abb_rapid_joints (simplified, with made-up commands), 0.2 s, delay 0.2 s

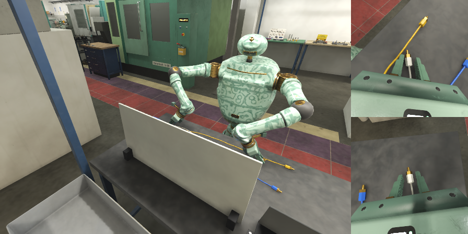R joints 104 41 -127 106 -154 110 -66, 482 -357 16, 14 -63 -76, -98 -21 -1, 32. L joints 96 26 -116 85 -141 130 -52, 465 268 16, -26 59 -77, 91 41 0, 29. Torso joints 308. Base. Camera 1284 312 701, -68 -52 -52, -60 80 -1
T_ROB_R: MoveAbsJ [104.1,41.2,-127.1,105.6,-154.2,109.9,-66.2], v10, fine, tool0;
T_ROB_R: g_MoveTo 32.0;
T_ROB_L: MoveAbsJ [96.3,25.8,-115.6,85.1,-140.6,129.7,-52.5], v10, fine, tool0;
T_ROB_L: g_MoveTo 28.8;
Set_torso [307.9];
Set_base [0.0,0.0,0.0];

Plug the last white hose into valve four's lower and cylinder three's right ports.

T_ROB_R: MoveAbsJ [103.9,41.3,-127.0,105.4,-154.2,109.6,-66.2], v10, fine, tool0;
T_ROB_R: g_MoveTo 31.8;
T_ROB_L: MoveAbsJ [96.2,25.8,-115.6,85.1,-140.6,129.7,-52.4], v10, fine, tool0;
T_ROB_L: g_MoveTo 19.7;
Set_base [0.1,-0.1,0.0];
